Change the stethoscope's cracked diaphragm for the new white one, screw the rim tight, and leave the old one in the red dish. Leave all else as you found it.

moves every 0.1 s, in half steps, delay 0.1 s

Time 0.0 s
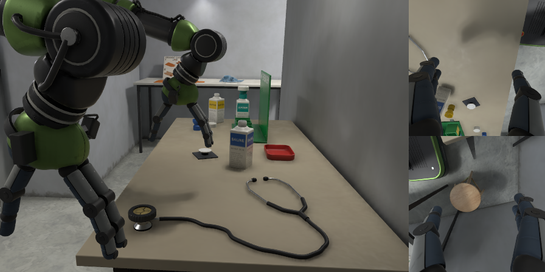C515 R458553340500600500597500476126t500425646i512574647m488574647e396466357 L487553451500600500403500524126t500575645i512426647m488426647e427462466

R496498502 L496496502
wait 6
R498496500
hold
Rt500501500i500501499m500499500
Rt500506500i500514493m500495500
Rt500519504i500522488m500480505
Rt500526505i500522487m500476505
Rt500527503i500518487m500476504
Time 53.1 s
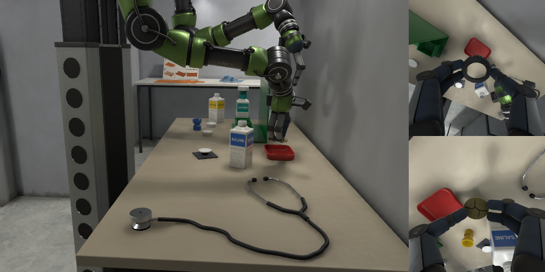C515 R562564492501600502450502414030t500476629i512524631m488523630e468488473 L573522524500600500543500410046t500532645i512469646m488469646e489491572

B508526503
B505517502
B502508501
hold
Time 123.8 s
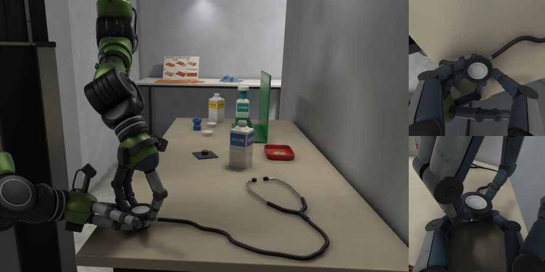C515 R470580400596525512519472406063t500477647i512604628m488510642e380491407 L470576402500600501572501430045t500534644i512471646m488472646e440491493

L502498502498564500500
L502498500498546500500
L502498498498532500500
Rt500509496 L502498498498520498500
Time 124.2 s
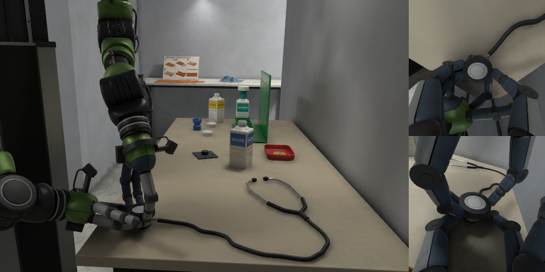C515 R470580400596525512519472406063t500476648i512604628m488508641e380491407 L470576402500600500549501413045t500534644i512471646m488472646e440491495

Rt500513493 L500498500
Rt500517491
Rt500521490 L500498500498504500500
Rt500526488
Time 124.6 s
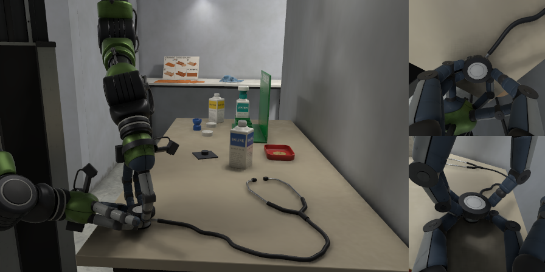C515 R470580400596524512518471406063t500476646i512604628m488508641e380491407 L470576402500600500545500411045t500533644i512471646m488472646e440491496

Rt500529488
L500498500
hold
Rt500490500m500499498
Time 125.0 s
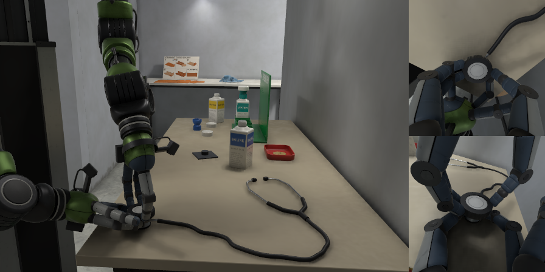C515 R470581401596525512519471406061t500479645i512604628m488511641e380491407 L470576402500600500545500411045t500534644i512471646m488472646e440491496

Rt500482499m500509497
Rt500482498
Rt500481497m500509497
Rt500489499m500511498
